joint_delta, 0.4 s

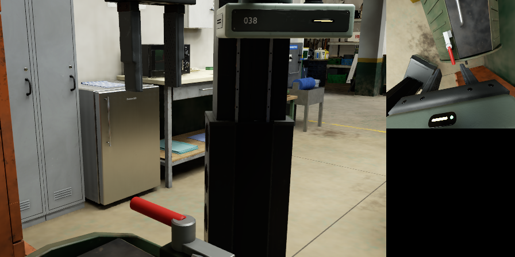R joints 24 201 0 -90 -66, 706 -295 1141, -1 1 -100, 67 -74 -1, 55. Torso joints 897. Camera 1229 -270 1194, -97 5 -22, 5 100 0

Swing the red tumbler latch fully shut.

R504505500501473500
